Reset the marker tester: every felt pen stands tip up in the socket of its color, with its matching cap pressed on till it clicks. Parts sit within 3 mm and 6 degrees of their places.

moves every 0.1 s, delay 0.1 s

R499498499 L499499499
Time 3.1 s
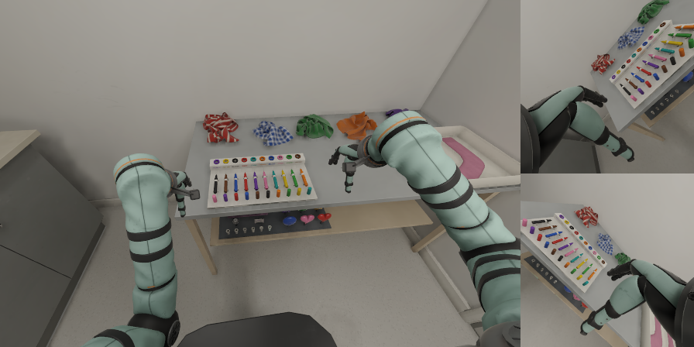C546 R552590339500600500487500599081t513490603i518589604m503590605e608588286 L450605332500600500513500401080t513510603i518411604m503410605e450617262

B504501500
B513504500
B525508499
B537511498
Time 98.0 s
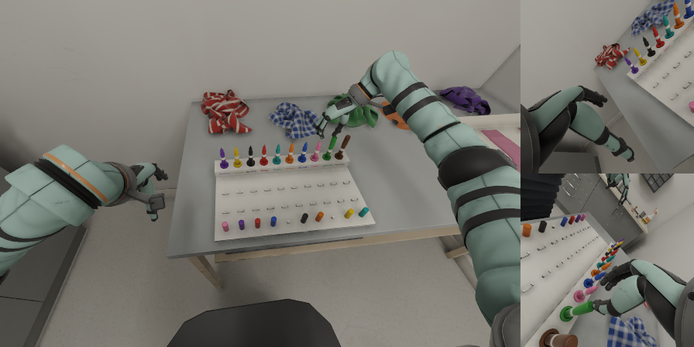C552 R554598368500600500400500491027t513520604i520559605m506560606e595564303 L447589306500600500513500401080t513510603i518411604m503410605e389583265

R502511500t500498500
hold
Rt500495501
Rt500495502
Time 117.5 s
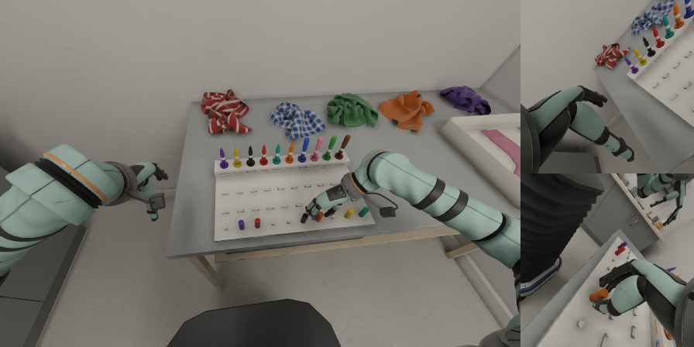C552 R544624312501600500400501492020t513522604i520555605m505555606e620583267 L447589306500600500513500401080t513510603i518411604m503410605e389583265

Rt500504500i500495500m500494500
Rt500504500i500495500m500494500
Rt500499500i500494500m500499499
R499497499t500502499i500499499m500498498
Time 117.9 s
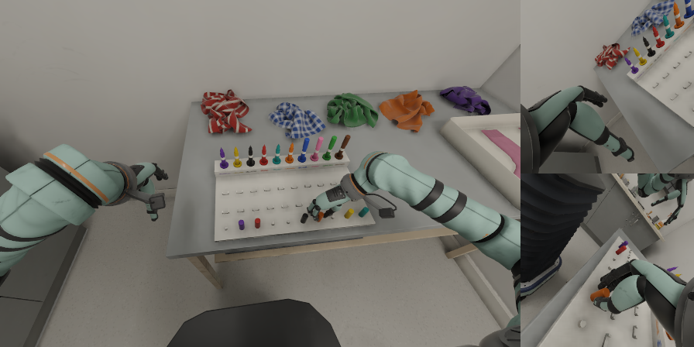C552 R544624312501600500400501492011t513525605i520549606m505549606e620583267 L447589306500600500513500401080t513510603i518411604m503410605e389583265

R500491499t500508498i499498499m500496498
R499482502t501511498
R495467517t501509498i499498499
R491456534i499496498m500495498
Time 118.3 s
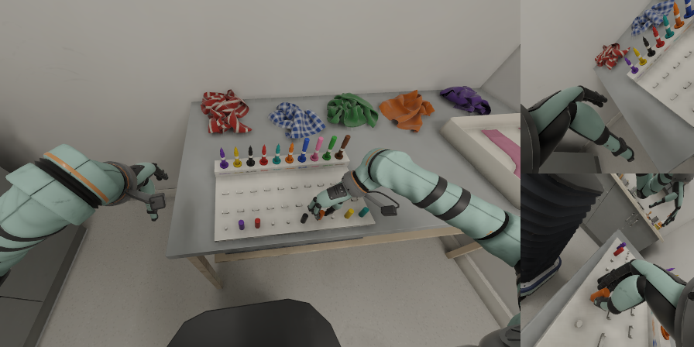C552 R544620313501600501400501492010t513526604i520548606m505548606e620581268 L447589306500600500513500401080t513510603i518411604m503410605e389583265

R485456547e477485544
R481461553500500501500t501508498e468489547
R480468555t501510497i499496499m499494497e463488545
R480475555t501511497i499495499e459487541
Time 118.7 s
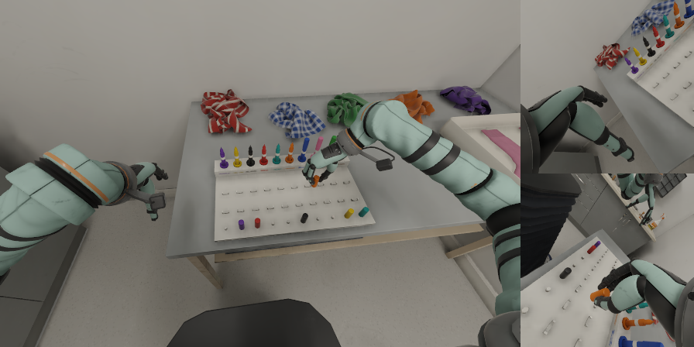C552 R538602332500600500400500492009t513526604i520548605m506548606e611573286 L447589306500600500513500401080t513510603i518411604m503410605e388582265

R480482554e455488538
R481489551
R484495539i499495498
R489498524
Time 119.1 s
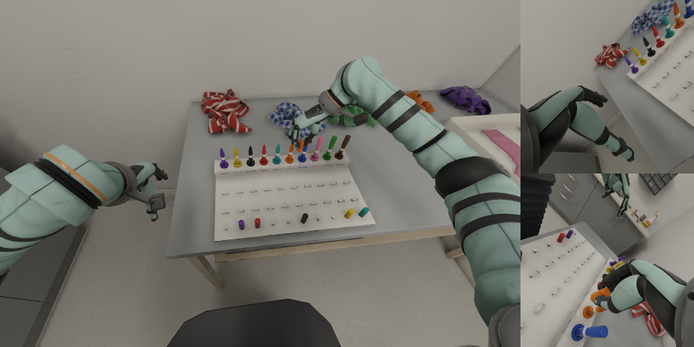C552 R530595356500600499400500492008t513527604i520548606m505548605e593567303 L447589306500600500513500401080t513510603i518411604m503410605e388582265

R496499511
hold
Rt501509497i499496498m500495498
Rt501507498i499497499m500496499
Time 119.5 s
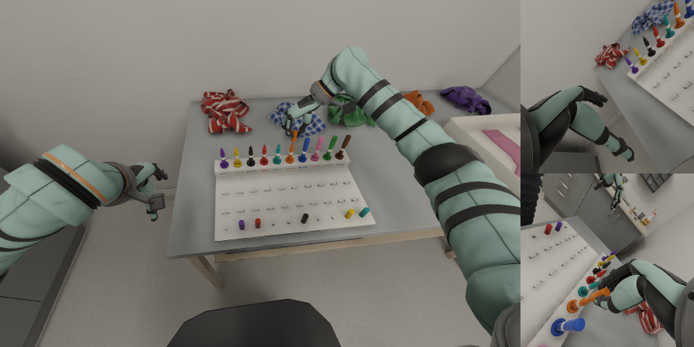C552 R527594363500600500400500492008t513527604i520548605m505548605e586566306 L448589306500600500513500401080t513510603i518411604m503410605e389582265

hold
hold
R500508499t500504499i500498499m500498499
R500516499t499500500i500499500m500500499
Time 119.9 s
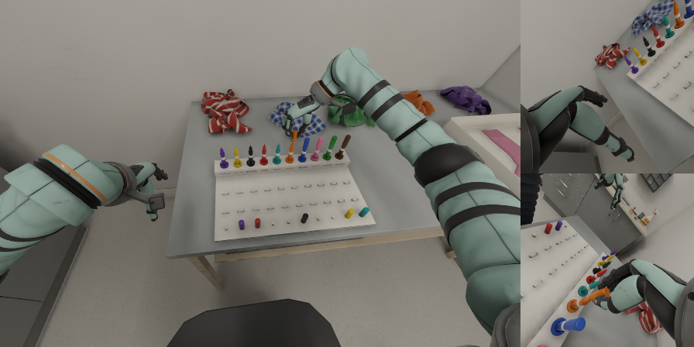C552 R527594363500600500400500492009t513527604i520549605m505548606e586566306 L447589306500600500513500401080t513510603i518411604m503410605e389582265

R500517499t500499500i500501500m500501500
R500514499t500499500i500502500m500502500
R500508499t500498500i500503500m500502500
R500500499t500497500i500503500m500503500
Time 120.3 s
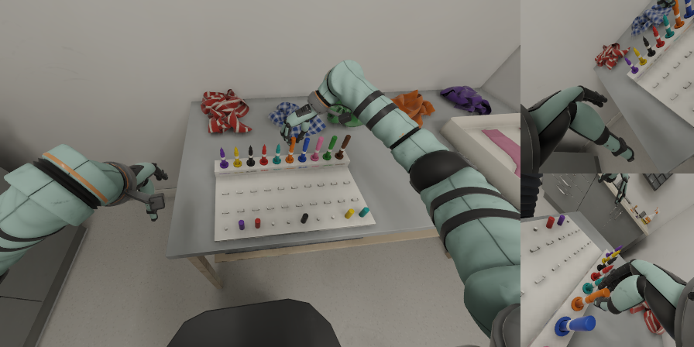C552 R527602363500600500400500492012t513525605i520550605m505550606e585570305 L447589306500600500513500401080t513510603i518411604m503410605e388582265

R500487498t500493500i500509500m500510500
R498477498t500495500
R489481499m500506499
R481491500
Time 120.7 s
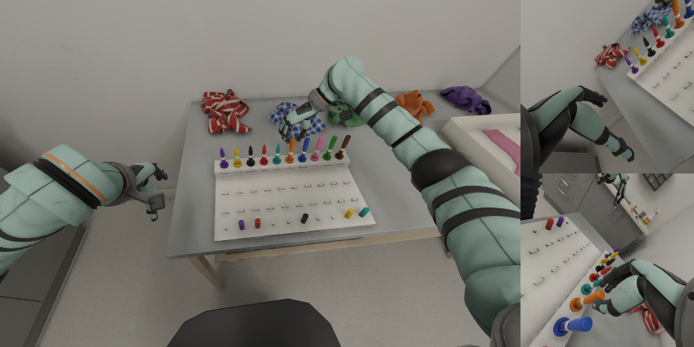C552 R527598363500600500400500492025t512520605i520557605m505558606e586568306 L447589306500600500513500401080t513510603i518411604m503410605e388582265

R486499500500499499500
R495503499
R500506499500500500500
R502507499
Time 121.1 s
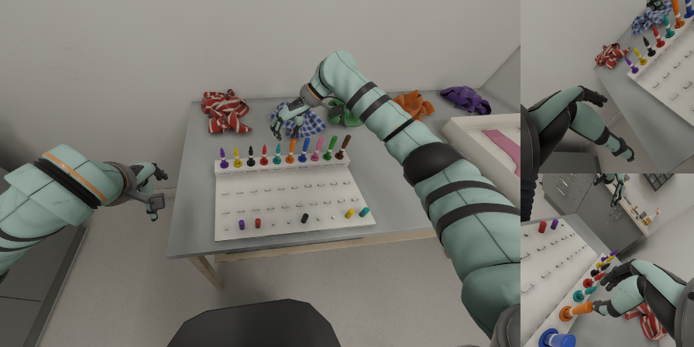C552 R521597363501600500400501491028t512519605i520559605m505559605e582567307 L448589306500600500513500401080t513510603i518411604m503410605e389582265

R502509499
R502511500
R501511501
Rt501498501
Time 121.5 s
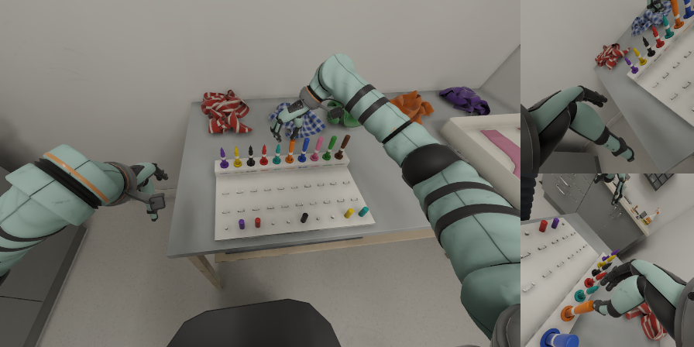C552 R522598364501600501400501491026t512521604i520559605m505559605e581567309 L448589306500600500513500401080t513510603i518411604m503410605e389583266

hold
Rt501497501
R502509500t500496501i500501500m501501500
R502501500
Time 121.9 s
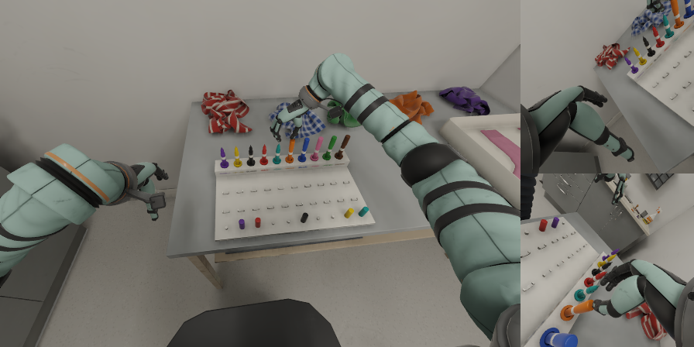C552 R521598364502600501400502491027t513520604i520559605m505559605e581567309 L448590307500600500513500401080t513510603i518411604m503410605e389583266

R503492499t500495501
R504487495t500496501
R506485488t500499500
R515489478t500502500
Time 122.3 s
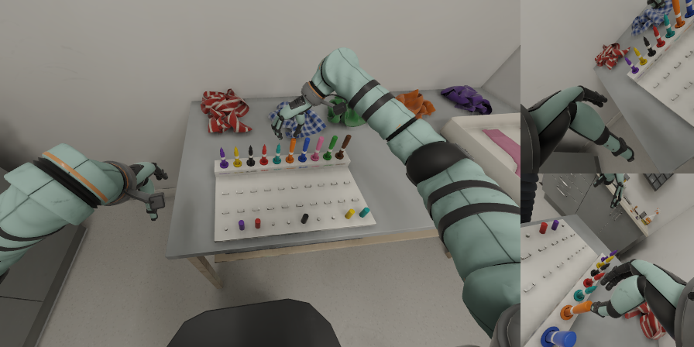C552 R522595362501600500400501491032t513516605i520560605m506560605e583566307 L447589306500600499513499401080t513510603i518411604m503410605e389582264

R525496471
R536504467
R543510465
R546516463
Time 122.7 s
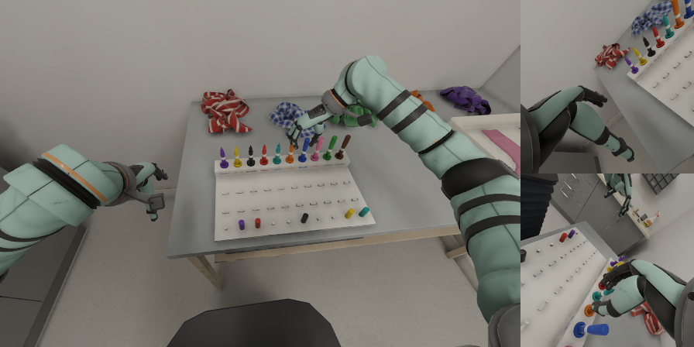C552 R535595350501600501400501492030t513518605i520560605m506560605e597568300 L447589306500600500513500401080t513510603i518411604m503410605e389582265

R546520462
R545521462
R545521462
R546522462e530501453
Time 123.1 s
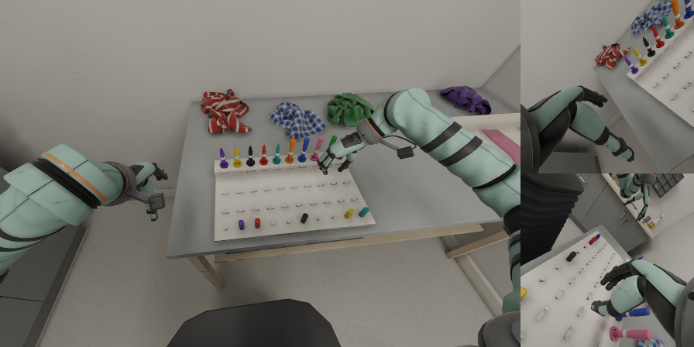C552 R554603334500600501400500492030t513518605i520560605m506560605e616570282 L447589306500600500513500401080t513510603i518411604m503410605e388582265

R545522464
R539520468
R532519474
R521514483
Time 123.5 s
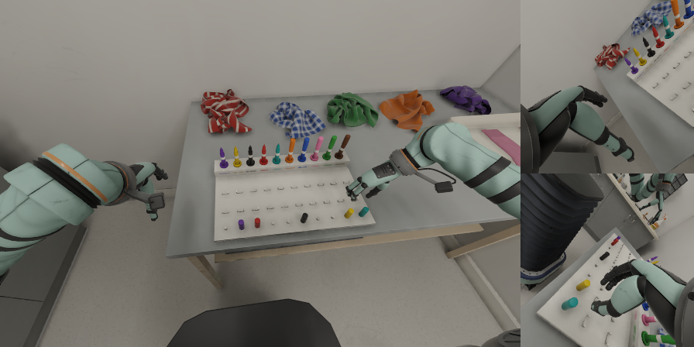C552 R572613320500600501400500491030t513518605i520560605m506560605e628569262 L447589306500600500513500401080t513510603i518411604m503410605e388582265

R511508490
R505503496
R501500498
hold
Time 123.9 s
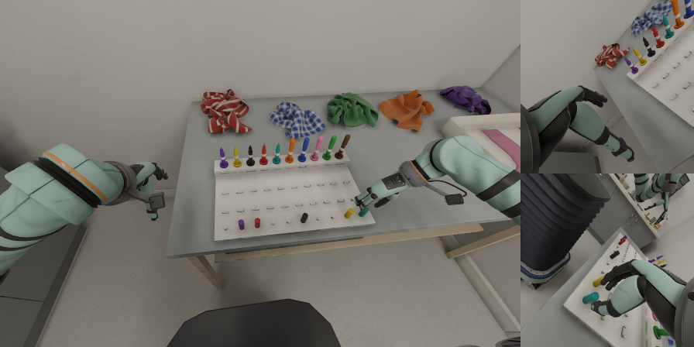C552 R577616316500600500400500491030t513518605i520560605m506560605e630569255 L447589306500600500513500401080t513510603i518411604m503410605e388583265

hold
R499508499t500504500i500497500m500497500
R499517499t500506500i500495500m500495500
R500516499t500506500i500495500
R500511499t500505500i500495500m500495500
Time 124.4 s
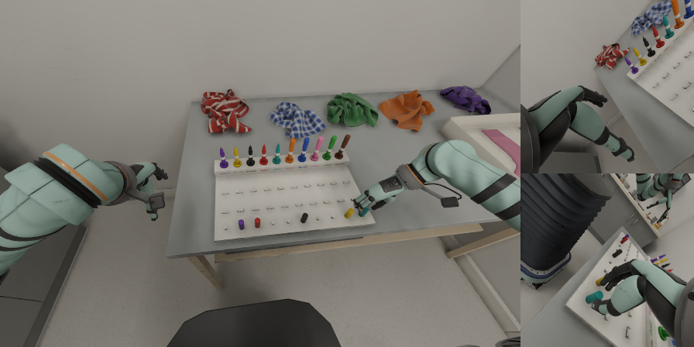C552 R577620316500600500400500491025t513521605i520558605m506558605e629571255 L447589306500600500513500401080t513510603i518411604m503410605e388582265

R499505499500500500500t500505500i500495500m500495500
Rt499505500i500495500m500495500
Rt499505500i500494500m500495500
Rt500502500i500494500m500497500
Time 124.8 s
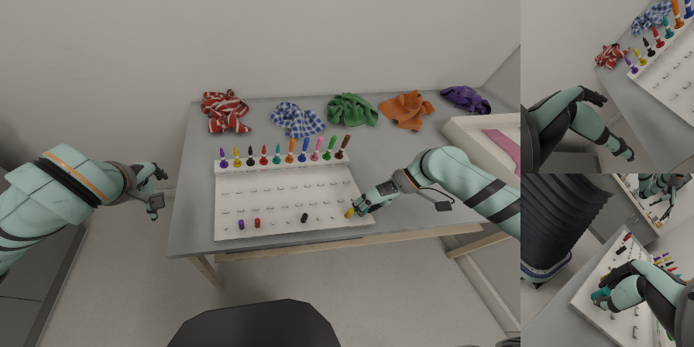C552 R577624316500600500400500491013t513527605i520552606m506552605e629574255 L447589306500600500513500401080t513510603i518411604m503410605e388582265

Ri500497500m500499500
R500497499t501507498i499498499m499498499
R500491499t501512496i499498498m499496498
R499483500t501511497
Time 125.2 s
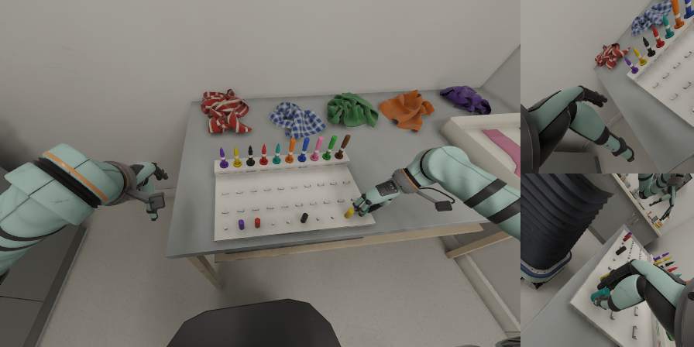C552 R577623316500600500400500491011t513527605i521549606m506551606e629573255 L447589306500600500513500401080t513510603i518411604m503410605e388582265

R492473509i499495498m500495498
R484465520
R471465529i499495499
R459468534
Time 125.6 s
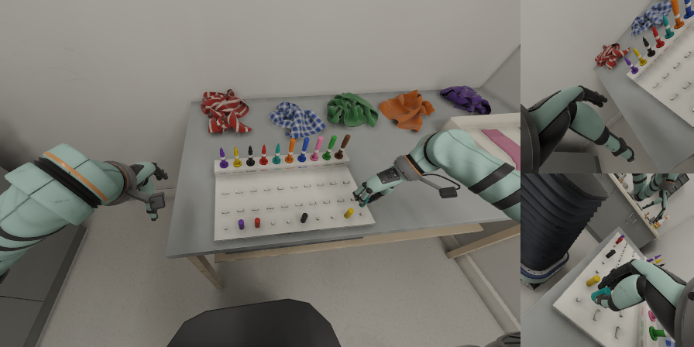C552 R574613321501600500400501491009t513529605i520549605m505551606e628568261 L447589306500600500513500401080t513510603i518411604m503410605e388582265

R452471535t500511497i499495499m500494498
R448474535t500512496m500493497
R447478535t500512496
R447482534501501501500m499492496
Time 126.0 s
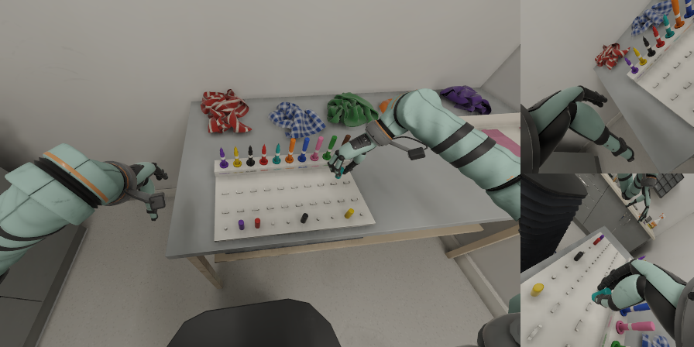C552 R554601336501600499400501491007t513529605i520547605m506551606e617568282 L447589306500600500513500401080t513510603i518411604m503410605e388582265

R447486534
R447490534
R450493532
R455496527
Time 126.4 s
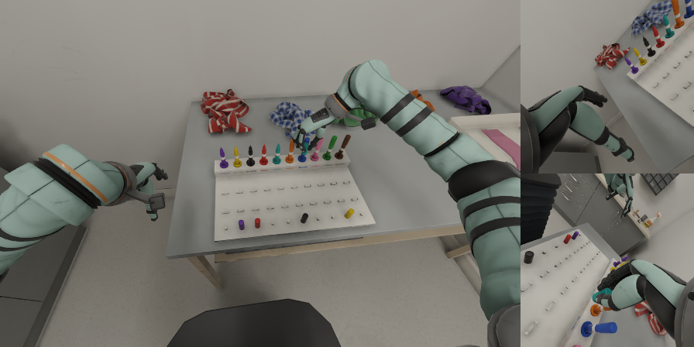C552 R531595352500600499400500491007t513530605i520547605m505551605e597567300 L447589306500600500513500401080t513510603i518411604m503410605e388582265

R467498519
R480499511
R491499504
hold
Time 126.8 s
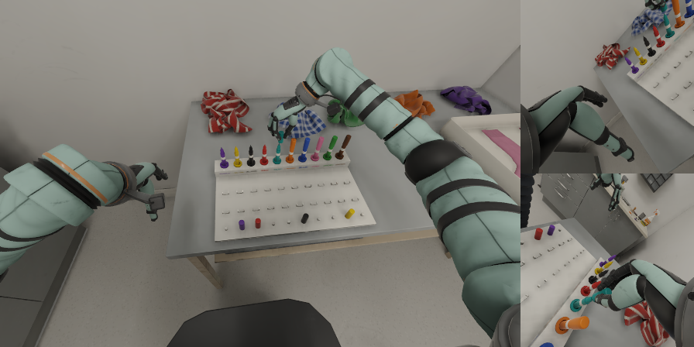C552 R517594361500600499400500492007t513530605i520547605m505551605e581565308 L448589306500600500513500401080t513510603i518411604m503410605e389582265

Rt499508497i499499499m500493497
hold
R501501499t499506498m500495498
R502507498t500502499i500499500m500498499
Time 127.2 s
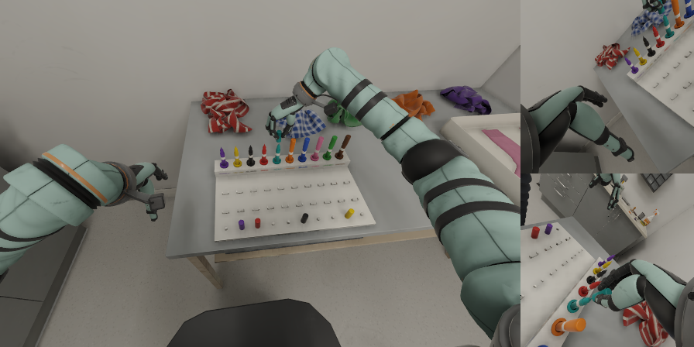C552 R516594361500600500400500492007t513529604i520547605m505551605e580565308 L447589306500600500513500401080t513510603i518411604m503410605e388582265

R502514496t501500500i501500500m500501500
R502516497t500499500i501501500m500501500
R501515498t500499500i500502500m500502500
R500508498t500498500i500503500m500502500
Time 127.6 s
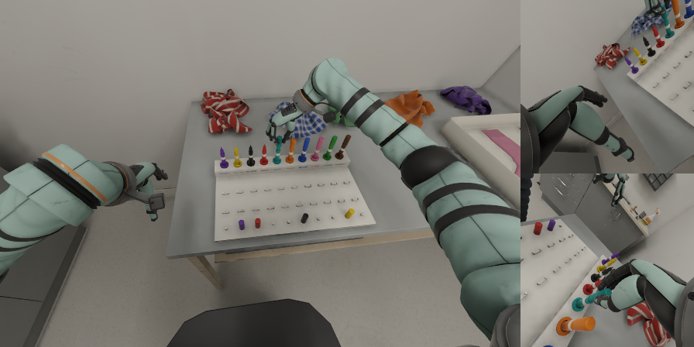C552 R517600361500600500400500492010t513528605i520548605m505553606e581569307 L448589306500600500513500401080t513510603i518411604m503410605e388582265

R500500499t500495500i500507501m500506500
R501487499t500492500i500510501m500508500
R499477499i500508500m500505500
R488482500
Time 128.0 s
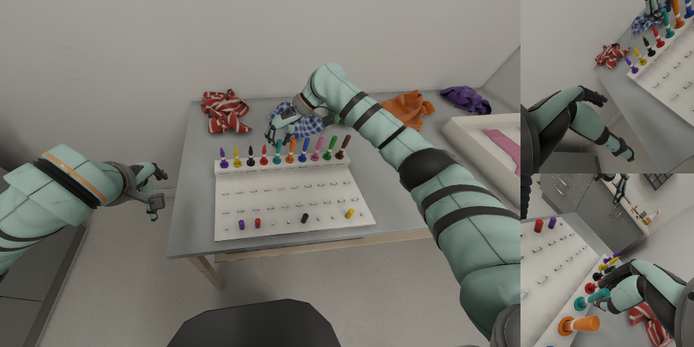C552 R517600361500600500400500492020t513523605i520555606m505558606e581569307 L448589306500600500513500401080t513510603i518411604m503410605e389582265

R478491502i500502500
R484499502
R494503500
R501505499501500500500
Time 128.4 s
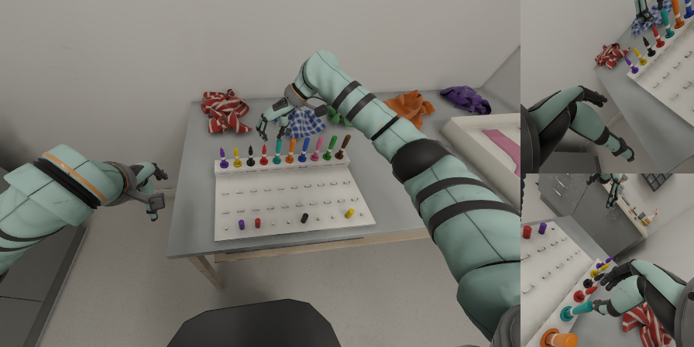C552 R511596362500600500400500492028t513519605i520559606m505560606e576566309 L448589306500600500513500401080t513510603i518411604m503410605e389582265

R502507498
R502509499t499499500
R502511500
Rt500497501
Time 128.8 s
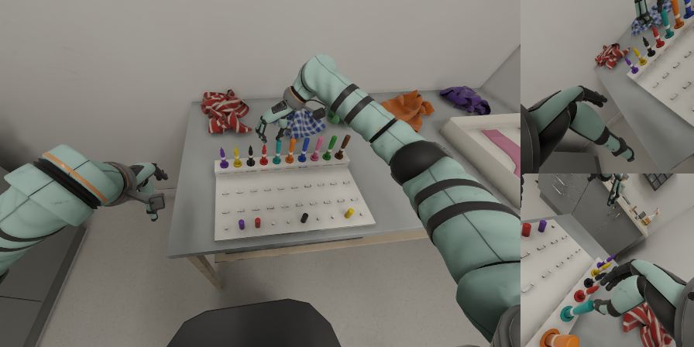C552 R510598362500600501400500492026t513521604i520559606m505560606e576567310 L447589306500600500513500401080t513510603i518411604m503410605e389583266

hold
Rt500494502
R502510500t500493502
R502509500t500491502i500501500
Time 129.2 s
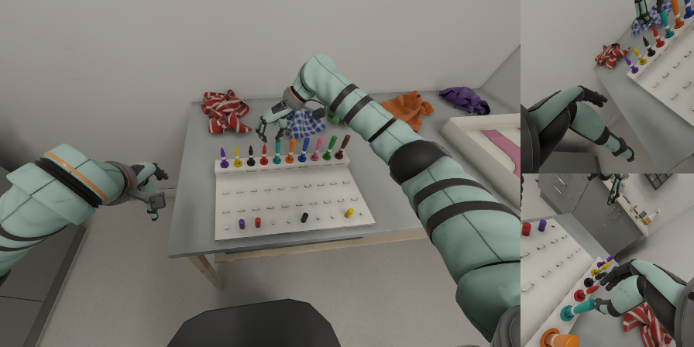C552 R511598363501600501400501492024t513523603i520559606m505560606e576567310 L448589307500600500513500401080t513510603i518411604m503410605e389583266

R502501500t500491502
R502493498t500491502
R501487491
R500484480t500499500
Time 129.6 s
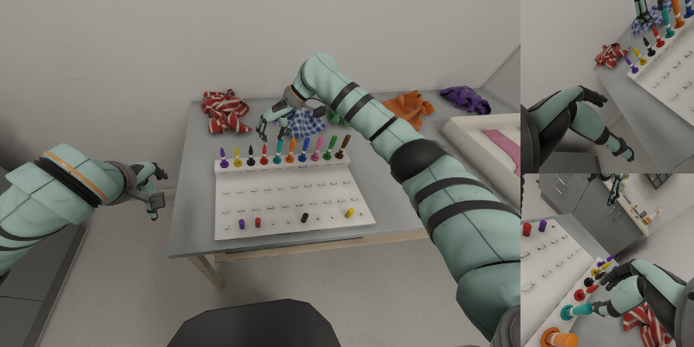C552 R511597362501600500400501492032t512515605i520560606m505560606e576566309 L448589306500600499513499401080t513510603i518411604m503410605e389583265

R497492464t500504499
R493503450e521516488
R491515444e519522485
R490523443e516524484
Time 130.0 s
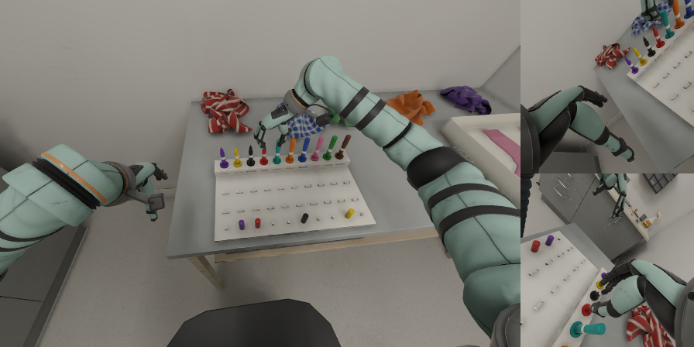C552 R509594348500600501400501492031t512516605i520560606m505560606e585569306 L448589306500600500513500401080t513510603i518411604m503410605e388582265

R489527442t500501500
R488529441
R489529444
R490527449
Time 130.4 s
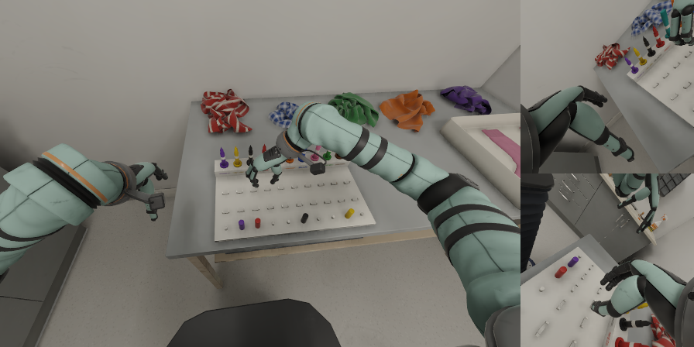C552 R504606323500600501400500492030t513518605i520560606m505560606e592579298 L447589306500600500513500401080t513510603i518411604m503410605e388582265

R493521464
R496514480e498516491
R498506491
hold
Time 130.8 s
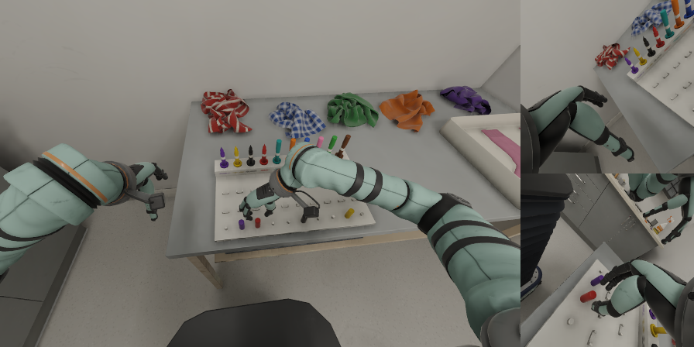C552 R501616307500600501400500492030t513518605i520560606m505560606e592588293 L448589306500600500513500401080t513510603i518411604m503410605e389582265

hold
hold
R501509499t500506500i500494500m500494500
R501518499
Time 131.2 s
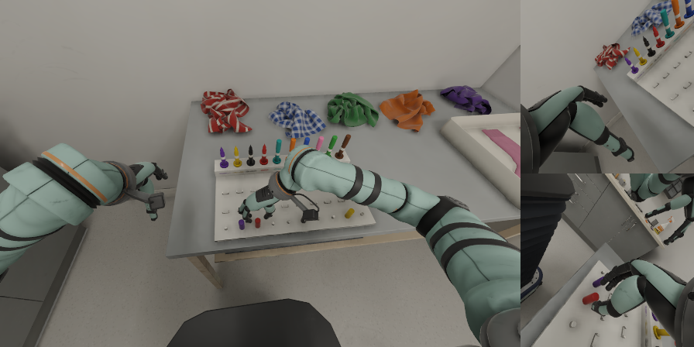C552 R501617307500600501400500492029t513518605i520560606m505560606e592588293 L448589306500600500513500401080t513510603i518411604m503410605e388582265

R500516499500499500500t500506500i500494500m500494500
R500511499t500505500i500493500m500494500
R500506499500500500500t500505500i500494500m500494500
Rt500505500i500493500m500494500
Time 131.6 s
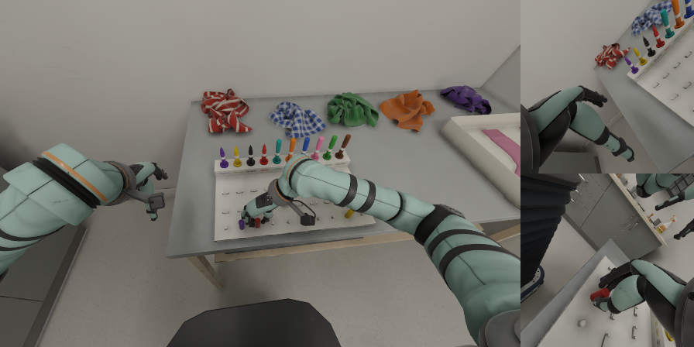C552 R501623307500600500400500491014t513525605i520552606m505552606e592592290 L447589306500600500513500401080t513510603i518411604m503410605e388582265

Rt500501499i500493499m500496499
Rt500502499i499497499m500498499
Rt500507498i499498499m500496498
R501497499t501513497i499497499m500495498
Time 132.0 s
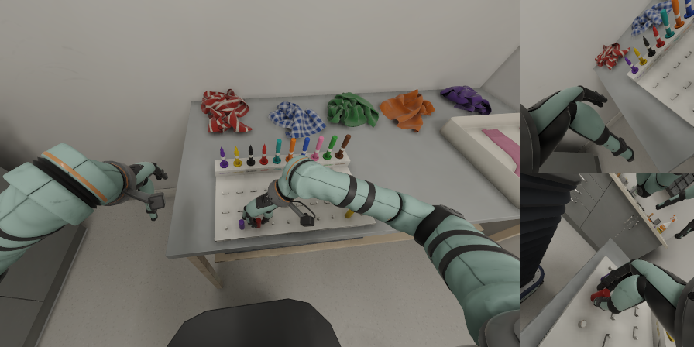C552 R501624307500600500400500491010t513525605i520547606m505549606e592592290 L448589306500600500513500401080t513510603i518411604m503410605e389582265

R501491499t501511497i499497499m500496498
R500482502
R500467518m500495497
R501456535t500508498e492471523
